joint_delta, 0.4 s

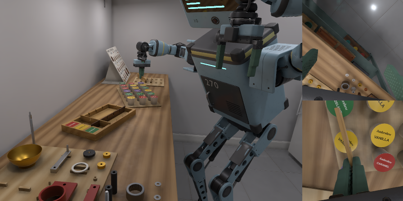R joints 124 115 -88 117 -89 95 -83, 268 -589 108, 0 -1 -100, 100 -9 0, 3. L joints 17 127 42 114 132 -94 44, 385 310 328, 0 0 -100, 0 100 0, 110. Torso joints 342. Base. Camera 887 750 421, -44 -84 -31, -89 45 5

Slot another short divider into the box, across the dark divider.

R503362490528504489592497 L498499499501499502500500 T501 B500500500
